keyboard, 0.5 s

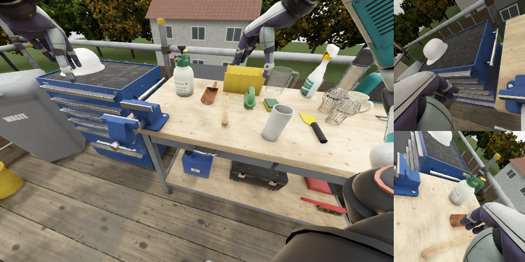R 150 120 398, 0 100 0, -49 0 87, 93, tips 15 -10 122, 21 103 119, 4 105 123, -13 105 119, -28 101 98. L -336 122 376, 0 100 0, 49 0 -87, 93, tips 15 10 122, 21 -103 119, 4 -105 123, -13 -106 119, -28 -102 98. Camera 1307, 0 68 73, 100 0 0

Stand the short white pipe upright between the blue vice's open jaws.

R> d19 f6 L> f1 w1
